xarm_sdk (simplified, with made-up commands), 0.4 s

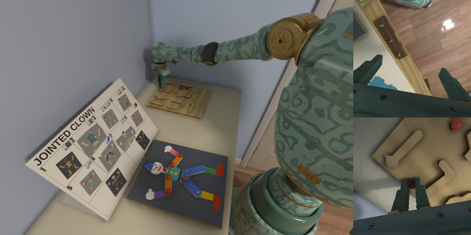R 199 -778 27, 0 0 -100, -15 99 0, 13. L 412 119 178, 0 0 -100, 0 100 0, 110. Base. Camera 596 7 603, -39 -61 -69, -85 53 1
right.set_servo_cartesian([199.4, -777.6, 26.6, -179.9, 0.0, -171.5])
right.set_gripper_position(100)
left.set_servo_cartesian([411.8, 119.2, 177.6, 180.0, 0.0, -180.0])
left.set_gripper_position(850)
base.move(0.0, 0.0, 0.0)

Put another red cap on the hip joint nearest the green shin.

right.set_servo_cartesian([199.1, -777.4, 41.1, -179.9, 0.0, -171.5])
right.set_gripper_position(0)
base.move(0.0, 0.1, 0.0)
